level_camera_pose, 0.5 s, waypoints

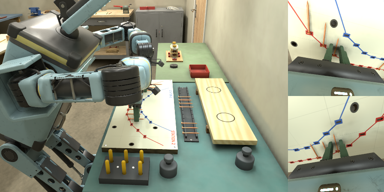R -43 533 860, -1 100 0, -7 0 -100, 20. L -8 533 1138, -1 100 0, -7 0 -100, 21. Base. Camera 1406, -1 45 89, 100 2 0
R489633465499600500493500400020 L498633534499600500493500400021 B500500500

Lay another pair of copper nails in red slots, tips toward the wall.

R492629465499600500493500400021 L500629534499600500493500400021
